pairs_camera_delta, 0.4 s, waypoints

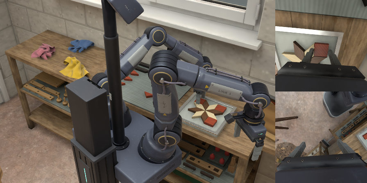R 388 193 1185, 2 80 59, -29 -57 77, 110. L 348 41 1820, 2 80 59, 57 -50 65, 53. Base. Camera 1174, -3 -80 -60

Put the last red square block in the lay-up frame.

R: position x=+0 y=+0 z=+0 | L: position x=-3 y=-9 z=-4 rotation rx=+0.0 ry=+0.5 rz=+0.2 | base forward=+0 left=-1 turn_left=+0.0
